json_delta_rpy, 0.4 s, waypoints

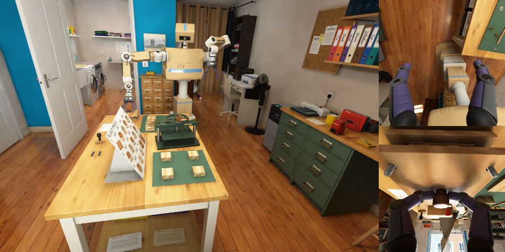R 280 -602 864, 51 -8 -85, 18 98 2, 20, tips 0 -20 130, 0 17 131. L 389 128 1183, 0 0 -100, 0 -100 0, 126, tips 0 75 146, 0 -74 147. Base. Camera 1922 -651 1464, -85 33 -41, 34 94 5

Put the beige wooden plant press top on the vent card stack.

{"right": {"position": {"x": -0.3, "y": 1.6, "z": 12.8}, "grip": 0.34, "thumb": {"thumb_x": 0.0, "thumb_y": -9.4, "thumb_z": 0.7}, "index": {"index_x": 0.0, "index_y": 11.6, "index_z": 0.3}}, "left": {"position": {"x": 0.0, "y": -0.1, "z": 0.0}}, "base": {"forward": -0.1, "left": -0.2, "turn_left": 0.0}}
